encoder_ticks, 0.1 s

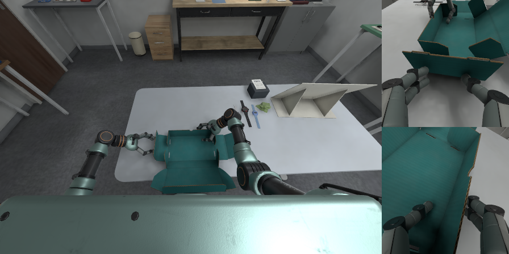R joints 22 -2 63 40 -89 -31, 517 -65 28, -6 66 -75, 87 40 28, 45, tips 0 -32 145, 12 31 147, -12 31 147. L joints -4 28 91 78 -77 1, 434 227 61, 19 -74 -64, -98 -17 -8, 60, tips 0 39 145, 12 -39 147, -12 -38 147. Torso joints 743. Base. Head 0 57. Camera 118 2 741, 54 0 -84, 0 -100 0
2301,2026,2768,2499,1032,1690,45,0,-32,145,12,31,147,-12,31,147,1997,2367,3084,2930,1176,2055,60,0,39,145,12,-39,147,-12,-38,147,743,0,0,2048,2047,2700

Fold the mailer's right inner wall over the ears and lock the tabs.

2292,2026,2754,2498,1052,1672,65,0,-52,147,12,28,147,-12,31,146,2026,2344,3083,2911,1111,2059,73,0,51,145,12,-41,147,-12,-41,147,742,0,0,2048,2047,2700
